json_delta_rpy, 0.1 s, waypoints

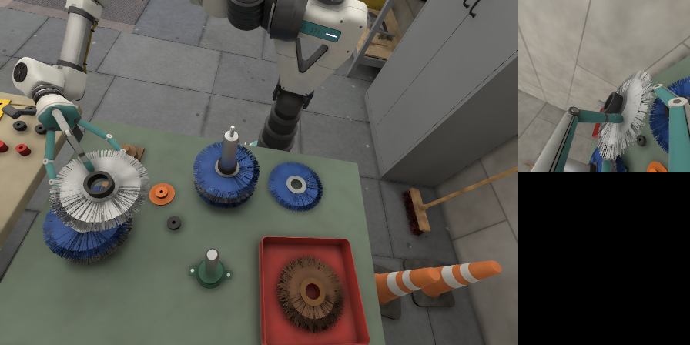R 550 -411 254, 62 78 -6, -4 -5 -100, 127, tips 0 34 177, 73 50 199, -72 49 199. Base. Camera 785 -73 782, -54 3 -84, -21 96 17

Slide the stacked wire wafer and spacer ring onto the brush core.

{"arm": {"position": {"x": -43.5, "y": 61.1, "z": 67.0}, "rotation": {"roll": 0.0, "pitch": 0.2, "yaw": 17.2}, "thumb": {"thumb_x": 0.0, "thumb_y": 15.3, "thumb_z": -13.9}, "index": {"index_x": -0.8, "index_y": -12.2, "index_z": 2.0}, "middle": {"middle_x": 3.3, "middle_y": -13.1, "middle_z": 3.0}}, "base": {"forward": -0.1, "left": -0.7, "turn_left": 0.0}}
